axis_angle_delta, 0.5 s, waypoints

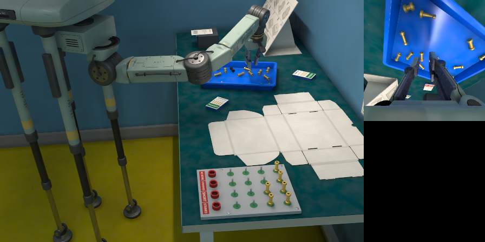R 678 446 88, -15 26 -95, -78 -62 -5, 22. Base. Camera 1121 -1182 839, -38 76 -53, 91 41 -7

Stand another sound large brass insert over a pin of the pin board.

position: -0.9 3.1 -2.4; rotation: 0.17 0.98 0.14 3.5
base: 0.0 0.0 0.0
